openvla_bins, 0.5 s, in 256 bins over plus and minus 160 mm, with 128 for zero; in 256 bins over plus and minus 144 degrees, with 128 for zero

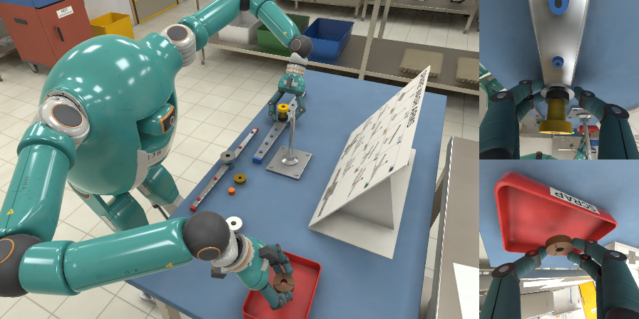R 87 237 652, 58 52 62, -7 -73 68, 32, tips 0 -26 145, 12 26 146, -12 20 145. L 147 -135 1123, -21 95 21, 89 28 -37, 40, tips 0 28 145, 12 -29 146, -12 -28 146. Base. Camera 663, -4 -75 -66

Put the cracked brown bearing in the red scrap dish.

128 135 135 128 128 128 35 128 128 128 128 128 128 128 128 128 128 128 128 128 128 128 50 128 128 128 128 128 128 128 128 128 128 128 128
